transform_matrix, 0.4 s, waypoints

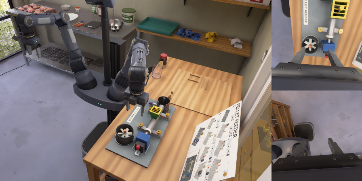R 301 -339 250, 0 0 -100, 0 -100 0, 70. L 412 450 208, -1 0 -100, 1 100 0, 70. Base. Camera 1072 734 910, -72 -31 -62, -44 90 5
right matrix: 1.000 0.002 0.000 0.301 0.002 -1.000 0.000 -0.339 0.000 0.000 -1.000 0.250; gripper: 0.070
left matrix: -1.000 0.008 -0.011 0.412 0.008 1.000 -0.003 0.450 0.011 -0.003 -1.000 0.208; gripper: 0.070
base: 0.000 0.000 0.000

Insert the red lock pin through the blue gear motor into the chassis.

done
